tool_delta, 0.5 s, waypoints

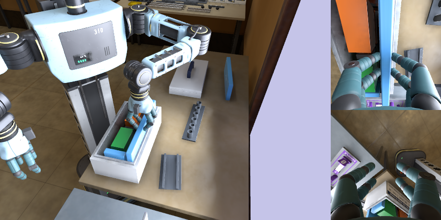R -395 546 375, 0 100 0, -56 0 83, 41, tips 19 -29 131, 19 29 131, -19 29 131, -19 -29 131. L -85 592 587, 0 100 1, 97 1 -24, 15, tips 19 15 130, 19 -16 131, -19 -16 130, -19 15 130. Base. Camera 735, 0 66 75, 100 0 0

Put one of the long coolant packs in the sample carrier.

R500500500500500500500i500500500m500500500r500500500 L501499516500500500485t500473485i500541471m500540472r500461473 B500500500
